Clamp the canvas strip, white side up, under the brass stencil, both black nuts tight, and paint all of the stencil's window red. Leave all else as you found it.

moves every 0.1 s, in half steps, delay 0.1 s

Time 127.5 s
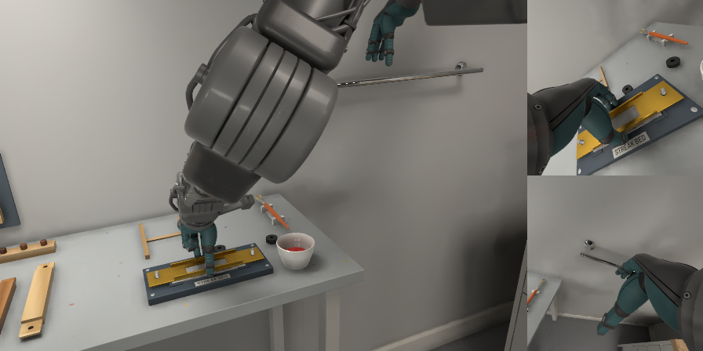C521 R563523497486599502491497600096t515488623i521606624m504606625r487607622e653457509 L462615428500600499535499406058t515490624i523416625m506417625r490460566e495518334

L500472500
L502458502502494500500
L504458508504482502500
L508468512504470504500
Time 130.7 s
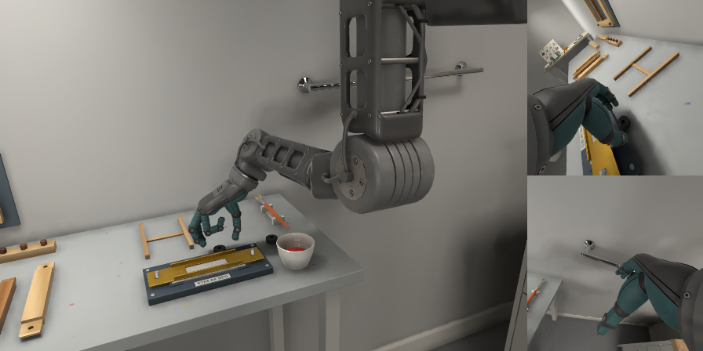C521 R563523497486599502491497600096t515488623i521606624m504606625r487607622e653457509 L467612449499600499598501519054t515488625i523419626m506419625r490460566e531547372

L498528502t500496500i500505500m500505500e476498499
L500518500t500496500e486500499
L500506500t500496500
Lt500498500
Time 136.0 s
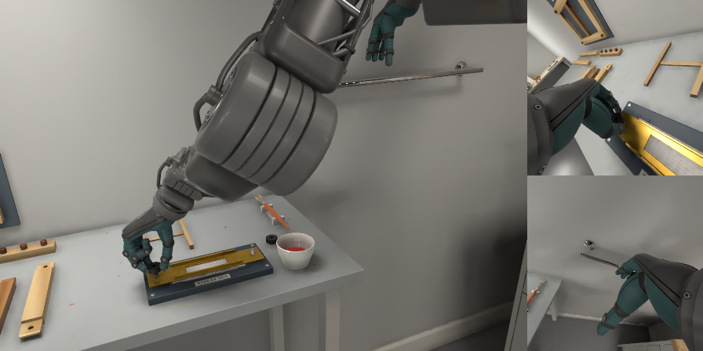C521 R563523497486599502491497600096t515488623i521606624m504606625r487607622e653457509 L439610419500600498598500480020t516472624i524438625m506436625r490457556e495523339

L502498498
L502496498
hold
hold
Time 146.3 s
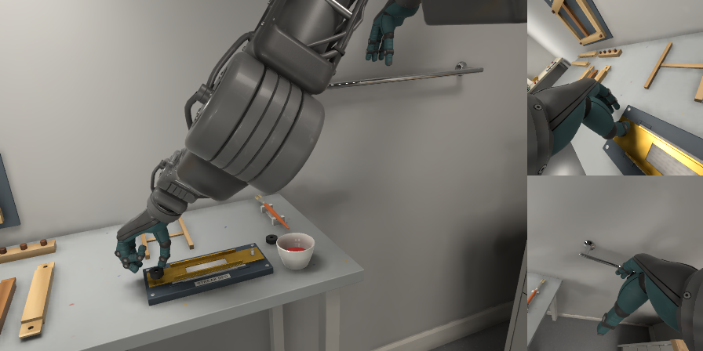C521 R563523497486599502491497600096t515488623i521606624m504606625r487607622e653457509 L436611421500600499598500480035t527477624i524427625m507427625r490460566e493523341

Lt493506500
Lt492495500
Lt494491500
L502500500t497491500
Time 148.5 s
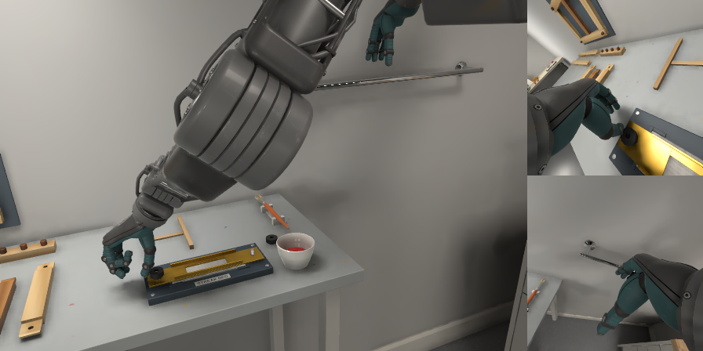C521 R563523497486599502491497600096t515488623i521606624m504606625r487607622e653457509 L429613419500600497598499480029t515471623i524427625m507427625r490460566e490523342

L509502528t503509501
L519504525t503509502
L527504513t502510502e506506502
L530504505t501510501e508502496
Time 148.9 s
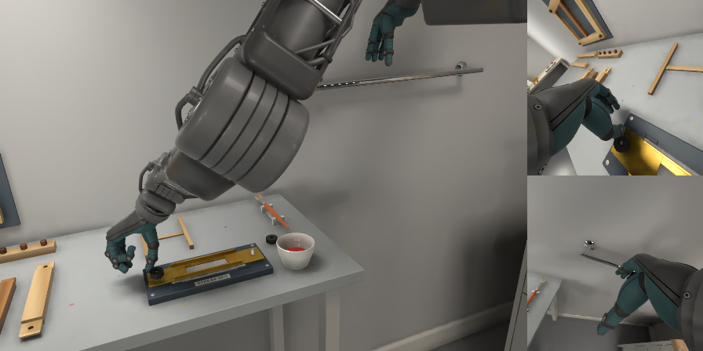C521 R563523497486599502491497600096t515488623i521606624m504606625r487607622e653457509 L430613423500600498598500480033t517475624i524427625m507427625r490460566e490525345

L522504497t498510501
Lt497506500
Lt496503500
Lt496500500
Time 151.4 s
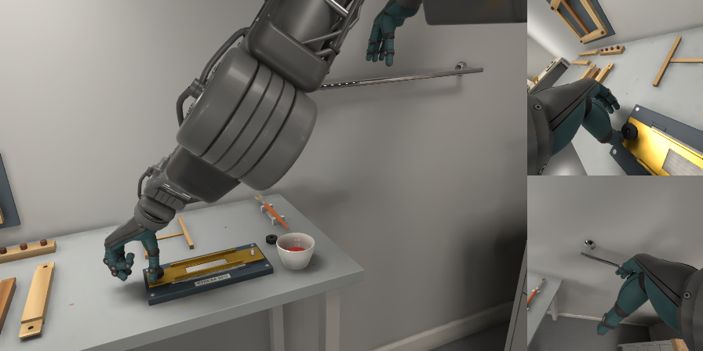C521 R563523496486599502491497600096t515488623i521606624m504606625r487607622e653457509 L430613418500600497598499479045t509487625i524427625m507427625r490460566e490522341

L499498532502498500500t515485500
Lt519483499
L497496524t522481499
Lt524479499
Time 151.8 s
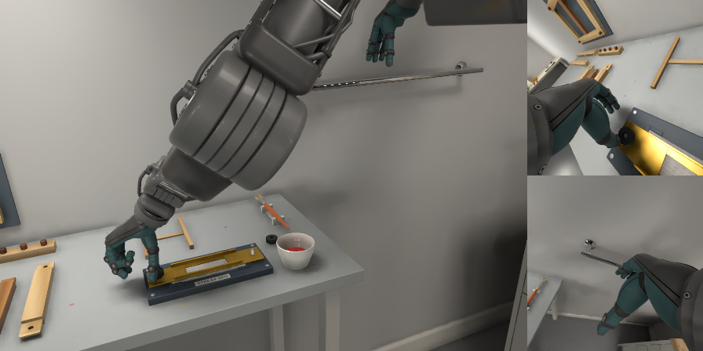C521 R563523496486599502491497600096t515488623i521606624m504606625r487607622e652457509 L430614419501600496598498479047t502489623i524427625m507427625r490460566e489523343

Lt526478498
Lt528477497
Lt529475497
Lt530475496
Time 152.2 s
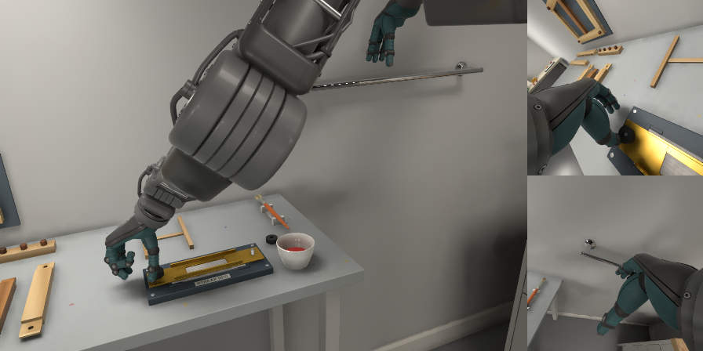C521 R563523496486599502491497600096t515488623i521606624m504606625r487607622e653457509 L430614419501600496598498478044t504486623i524427625m507427625r490460566e489523343

Lt530475495
Lt530475495
Lt529475494
Lt529476494
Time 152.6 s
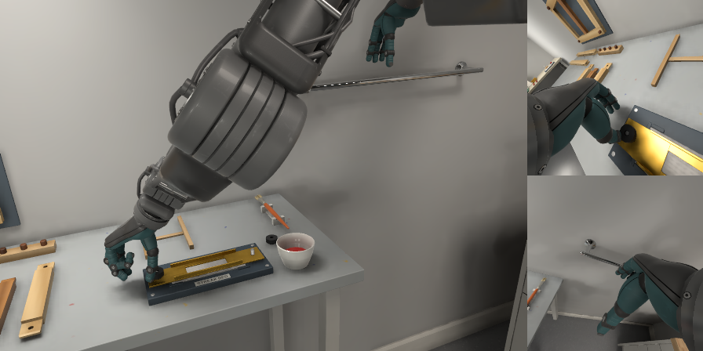C521 R563523496486599502491497600096t515488623i521606624m504606625r487607622e653457509 L430614418501600495598498478039t508481623i524427625m507427625r490460566e489523343

hold
Lt529478494
L495492534
L497492520
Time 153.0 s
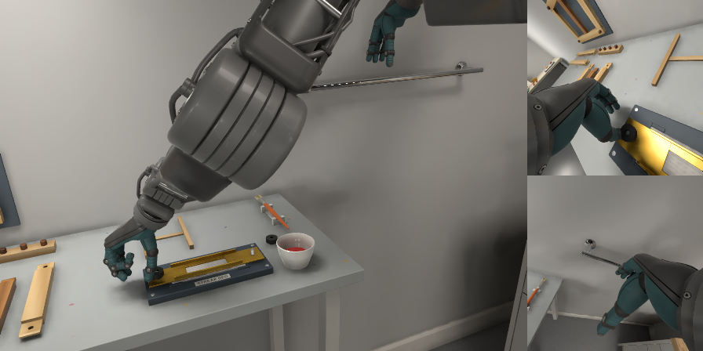C521 R563523496486599502491497600096t515488623i521606624m504606625r487607622e653457509 L430614418501600495598498478036t509478624i524427625m507427625r490460566e489523343

L505500482t503502500
L504502462t487517505
L501498484t484520506
L502488504t487514503
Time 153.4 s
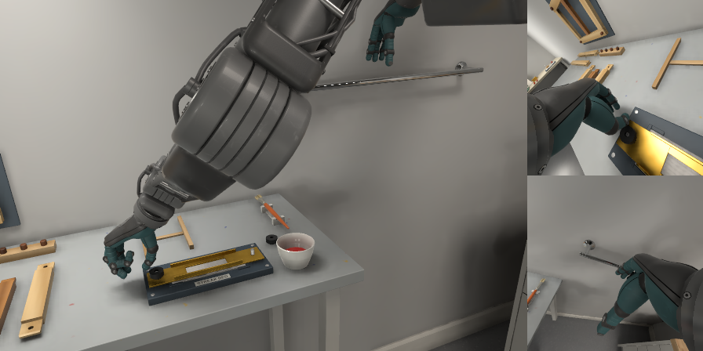C521 R563523496486599502491497600096t515488623i521606624m504606625r487607622e653457509 L430613418500600498598499479023t530465621i524427625m507427625r490460566e490522341

L512480500t488512502
L526484499t489512501
L540496504t492511501
L542506508t499502500e516504495
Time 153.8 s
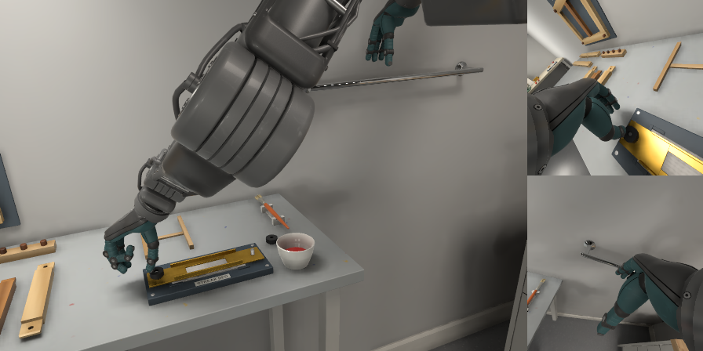C521 R563523497486599502491497600096t515488623i521606624m504606625r487607622e653457509 L432610418500600498598500480037t515479624i524427625m507427625r490460566e491521339

L538512508t503498500
L522516503
L510518502
L500514500
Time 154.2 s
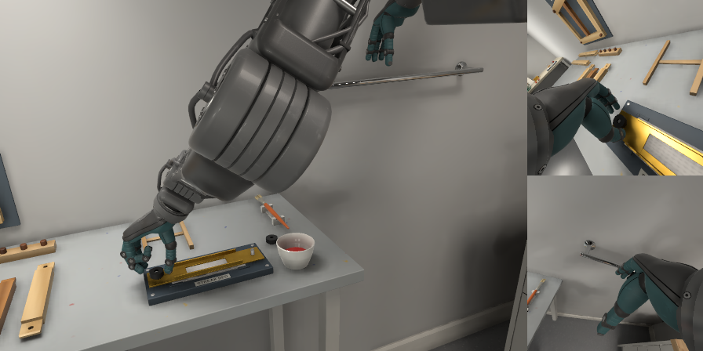C521 R563523497486599502491497599096t515488623i521606624m504606625r487607622e653457509 L439612419500600498598500480039t514481624i524427625m507427625r490460566e494523339

Lt500499500
hold
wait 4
L498500498
hold
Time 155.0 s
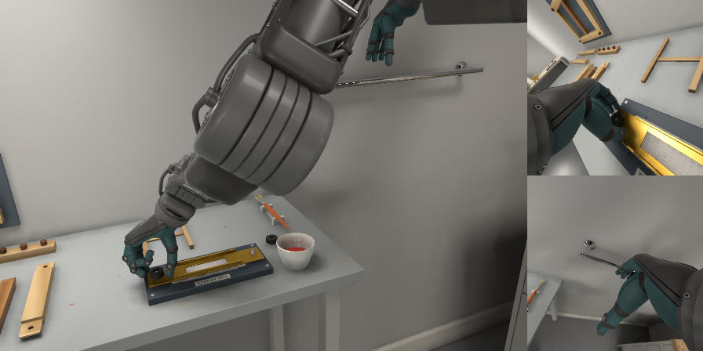C521 R563523497486599502491497599096t515488623i521606624m504606625r487607622e653457509 L439613419500600498598499480038t515480624i524427625m507427625r490460566e495524340

hold
hold
Lt500496500i500505500m500505500
Lt500495500
Li500505500m500505500
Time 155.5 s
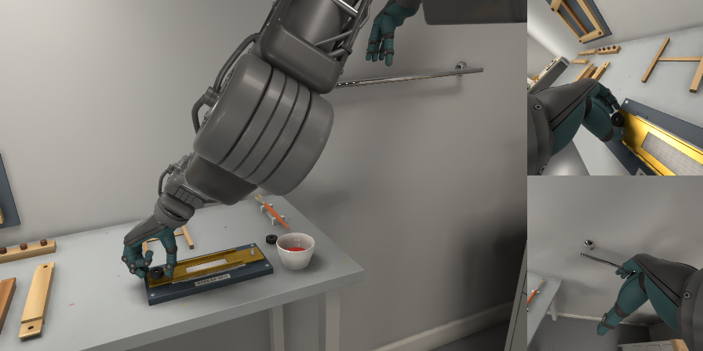C521 R563523497486599502491497600096t515488623i521606624m504606625r487607622e653457509 L439613419500600498598499480036t515479624i524428625m507428625r490460566e495524340

Lt500496500i500505500m500505500
Lt500496500i500505500m500505500
Lt500496500i500505500m500505500
Lt500501500i500505500m500505500
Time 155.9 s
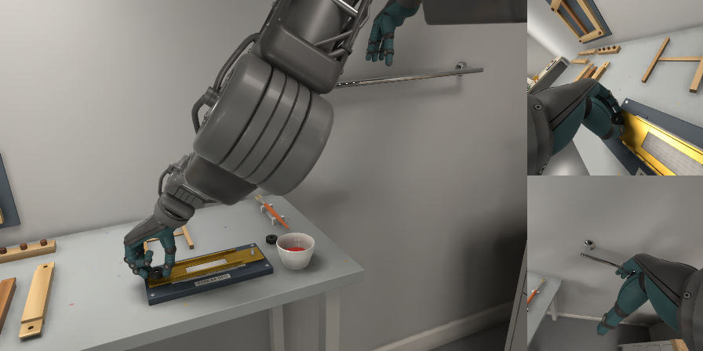C521 R563523497486599502491497600096t515488623i521606624m504606625r487607622e653457509 L439613419500600498598499480024t515474624i524435625m507435625r490460566e495524340

Li500505500m500501500
Lt501489497i499504498m500504498r500500499
L502500500t502476493i499508497m499508496r500500497
Lt502474492i498509496m499510495
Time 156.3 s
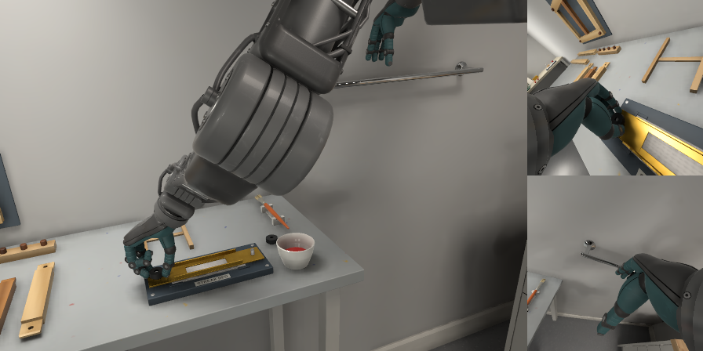C521 R563523497486599502491497600096t515488623i521606624m504606625r487607622e653457509 L439613419500600498598500480021t515474624i524438625m507438625r490460566e495524340

Lt502479494m499509496r500500497
Li498510497r500500497
Lr500500497
Lr500500497
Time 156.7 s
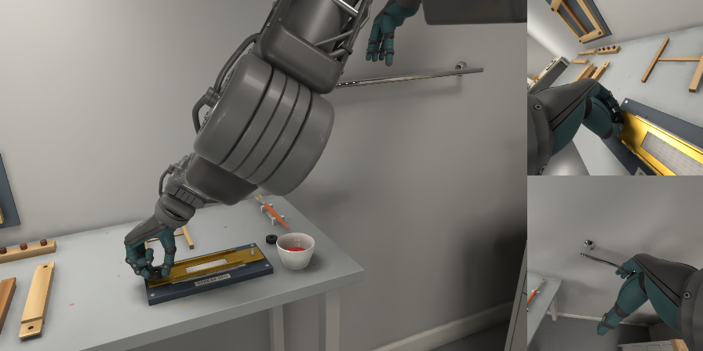C521 R563523497486599502491497600096t515488623i521606624m504606625r487607622e653457509 L439613419500600498598499480019t515472624i524437625m506438625r490460562e495524340

hold
Lr500499497
hold
hold
Lr500499498
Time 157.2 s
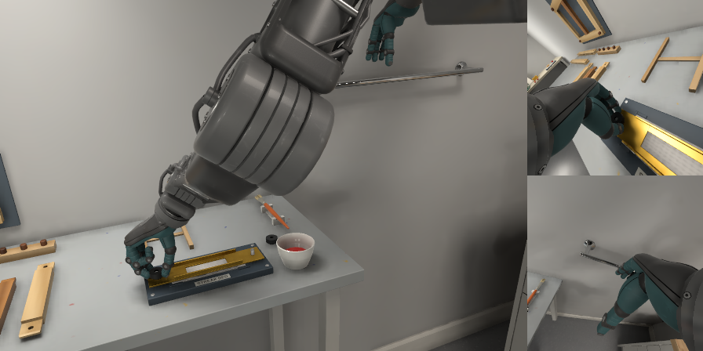C521 R563523497486599502491497600096t515488623i521606624m504606625r487607622e653457509 L439613419500600498598499480019t515472624i524437625m506438625r490459558e495524340

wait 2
L498498500500512500500r499498499
L498498502500524500500
L500498502500532500500
L500498502500534500500t501477492i498512496m500510496
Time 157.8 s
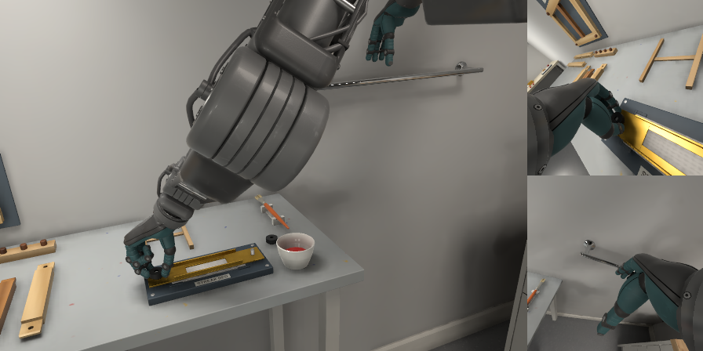C521 R563523497486599502491497600096t515488623i521606624m504606625r487607622e653457509 L439613419500600498596499472019t516472624i524438625m505438625r489457555e493521339

L500498504500538500500t500474490i498513495m500511495
L500498504500538500500t499471489i498515495m500512495e454454492
L500498504502538500500t498472489
L500498504502538498500i498514495
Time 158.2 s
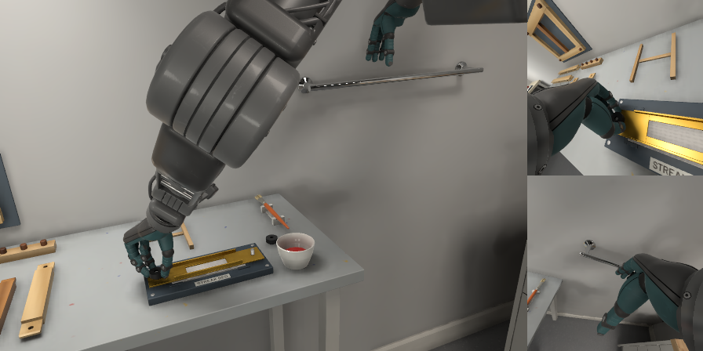C521 R563523497486599502491497600096t515488623i521606624m504606625r487607622e653457509 L439613419500600497586499449017t519471624i523438625m505438625r489456555e486514336

L500498504500538498500t496472489
L500498506500538500500
L502498504500528500500t493472489
L500498504502520500500
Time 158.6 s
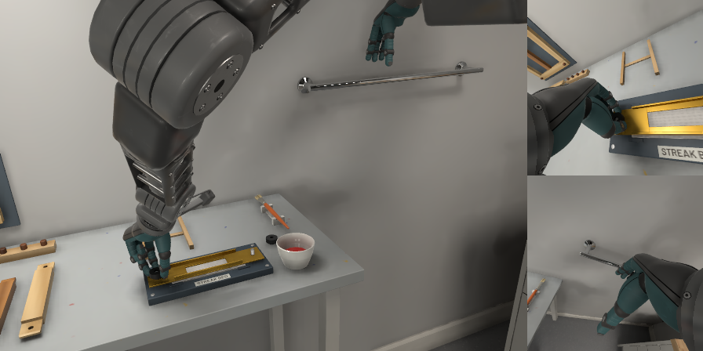C521 R563523497486599502491497600096t515488623i521606624m504606625r487607622e653457509 L439614419500600498570498428016t522471624i523439625m505440624r489456555e477505337

L502498504502516498500t490473489
L500498504500514500500
L500498504500514500500t489473489m501510495
L500498504500514500500
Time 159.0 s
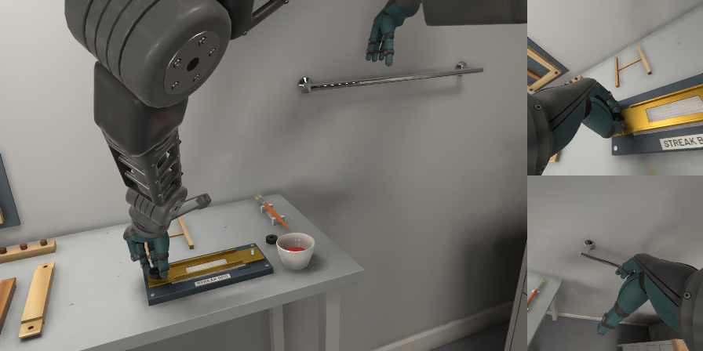C521 R563523497486599502491497600096t515488623i521606624m504606625r487607622e653457509 L439613419500600498562498421016t522470624i523439625m505440624r489456555e473502339

L500498504500514500500t487473489
L500498504500514500500
L498498502500514500500
L498498502500514500500t486473489i499509497
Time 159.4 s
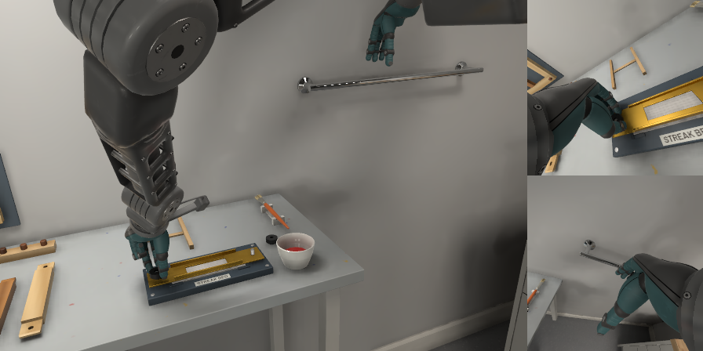C521 R563523497486599502491497600096t515488623i521606624m504606625r487607622e653457509 L439613419500600498553498416015t521470624i523441624m505439625r489456555e470499341

L498500500500496500500
L498500500500492500500
hold
hold
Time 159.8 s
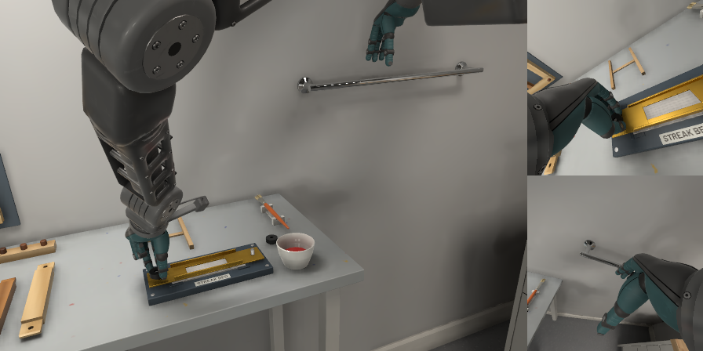C521 R563523497486599502491497600096t515488623i521606624m504606625r487607622e653457509 L440614419500600498553498415015t520470624i524442624m505438625r489456555e470499340

hold
Lt494482494i499505498m500509496
Lt498496499i500501499m500502499
Lt500502500i500498500m500498500
Lt499503500i500497500m500496500
Lt498506500i500492501m500493501r500501501
